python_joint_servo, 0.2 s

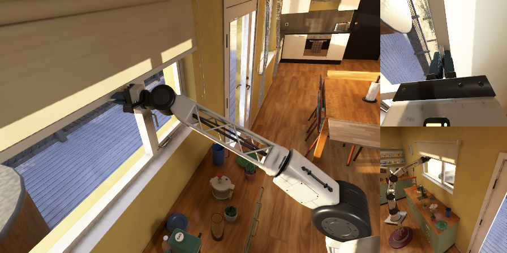R joints -42 5 8 57 47 24 46, 646 646 1851, 51 86 6, -4 -4 100, 8. Camera -95 564 2142, 81 -20 -55, -30 -95 -10
arm.servo_j([-0.739, 0.085, 0.134, 1.001, 0.822, 0.413, 0.797])
arm.gripper.move(0.008)

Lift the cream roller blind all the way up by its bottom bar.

arm.servo_j([-0.743, 0.131, 0.092, 0.938, 0.773, 0.413, 0.870])
arm.gripper.move(0.000)
